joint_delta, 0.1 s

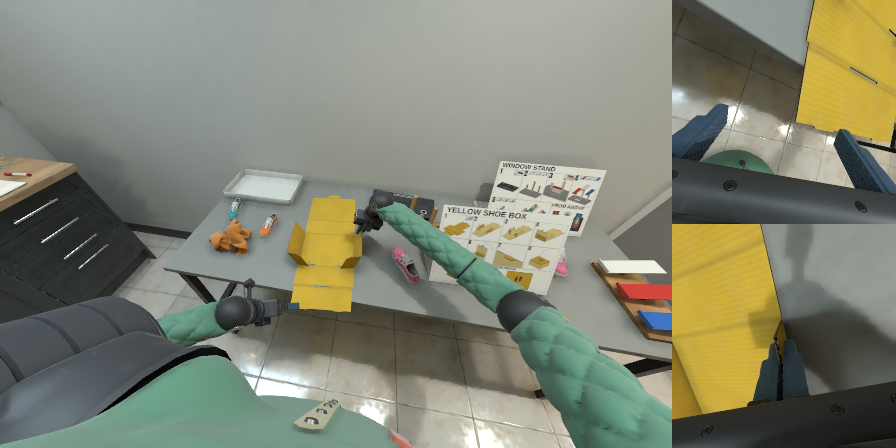R joints 52 11 -68 80 -123 74 44, 799 178 861, 8 35 -93, 27 -91 -31, 2. L joints -41 57 -8 138 -164 46 74, 392 333 820, 55 -23 -80, 26 -87 42, 110. Torso joints 815. Base. Head 21 45. Camera 136 35 1577, 66 25 -71, 36 -93 0

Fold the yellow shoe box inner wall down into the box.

R499499498496499499498498 L469429517468500474421500 T502 B500500500 E499500
